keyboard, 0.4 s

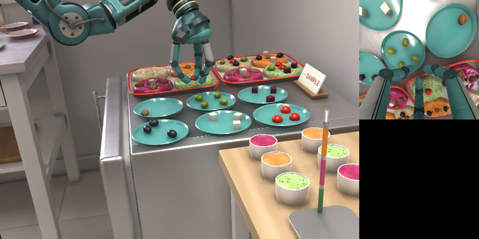R 13 323 987, 0 100 1, -70 0 71, 25, tips 0 -21 153, 18 10 153, -18 10 152. Base. Camera 1235, -3 41 91, 100 8 0

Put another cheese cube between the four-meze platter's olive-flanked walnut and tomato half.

> d19 f1 s85 e4
